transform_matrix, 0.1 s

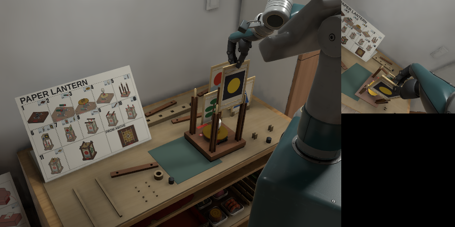R 370 -456 381, 2 0 -100, 92 -40 2, 0, tips 15 40 125, 24 55 126, 6 55 126, -10 43 56, -22 42 51. Base. Camera 28 486 881, 43 -69 -58, -85 -53 0
matrix: 0.402 0.916 0.017 0.370 0.916 -0.402 -0.002 -0.456 0.005 0.017 -1.000 0.381; gripper: 0.000; thumb: 0.015 0.040 0.125; index: 0.024 0.055 0.126; middle: 0.006 0.055 0.126; ring: -0.010 0.043 0.056; little: -0.022 0.042 0.051
base: 0.000 0.000 0.000

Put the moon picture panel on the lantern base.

matrix: 0.402 0.916 0.018 0.370 0.916 -0.402 -0.002 -0.455 0.005 0.017 -1.000 0.376; thumb: 0.016 0.056 0.119; index: 0.022 0.048 0.123; middle: 0.006 0.046 0.122; little: -0.021 0.042 0.051
